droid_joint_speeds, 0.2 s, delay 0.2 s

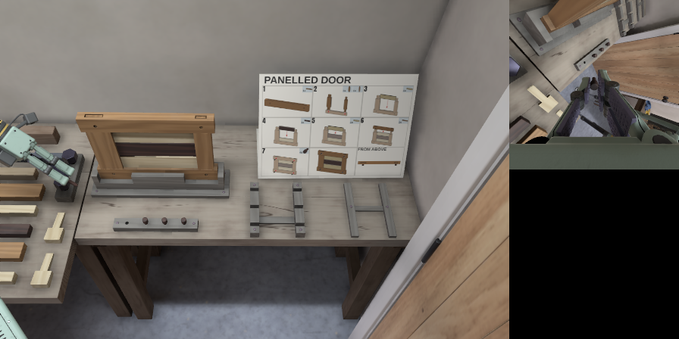R joints -39 105 100 40 27 110 27, 804 65 192, -30 -66 -69, -48 -52 71, 12. Torso joints 618. Base. Camera 105 -246 1078, 58 -13 -81, -18 -98 2

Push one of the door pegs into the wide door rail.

[-0.51, -0.14, -0.21, 0.82, -0.05, -0.97, 0.06, 1.00, 0.000, 0.000, 0.000, 0.00]
